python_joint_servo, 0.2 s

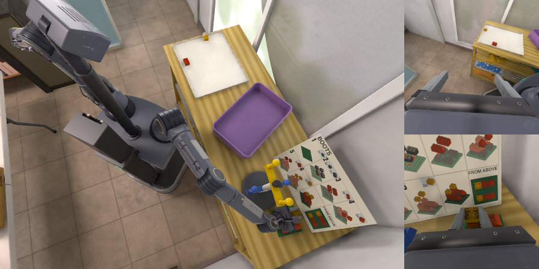R joints -56 -66 -131 36 -153 -43 -89, -39 -928 90, 53 -68 -51, -79 -62 0, 30. L joints 70 -16 -16 115 42 85 56, 216 423 318, 71 -34 -62, -43 -90 0, 110. Torso joints 520. Base. Camera -247 -487 1156, 33 13 -94, 43 -90 2
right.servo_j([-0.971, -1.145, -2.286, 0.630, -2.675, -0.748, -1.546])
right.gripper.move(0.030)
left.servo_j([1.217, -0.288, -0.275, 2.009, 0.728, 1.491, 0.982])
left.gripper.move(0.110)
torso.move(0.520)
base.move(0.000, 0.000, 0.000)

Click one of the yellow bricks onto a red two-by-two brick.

right.servo_j([-0.974, -1.153, -2.287, 0.621, -2.676, -0.751, -1.548])
right.gripper.move(0.001)
